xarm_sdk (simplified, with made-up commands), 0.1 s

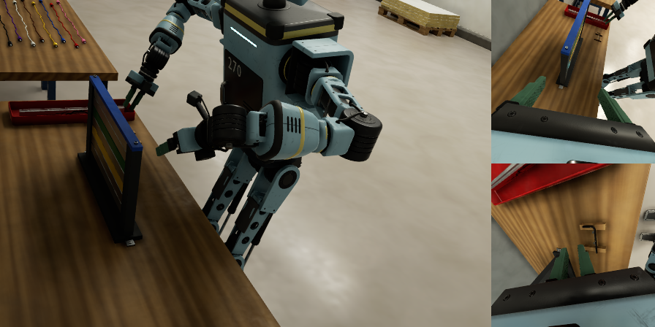R 325 -370 126, 50 17 -85, -86 1 -50, 19. L 444 377 380, 10 -74 -66, -99 -12 -1, 100. Base. Camera 889 1297 946, -49 -72 -49, -87 46 20
right.set_servo_cartesian([325.5, -370.3, 126.0, -149.5, 8.4, -85.6])
right.set_gripper_position(149)
left.set_servo_cartesian([443.6, 376.6, 379.8, -179.0, -48.5, -83.7])
left.set_gripper_position(772)
base.move(0.0, 0.0, 0.0)

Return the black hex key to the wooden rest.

finish()
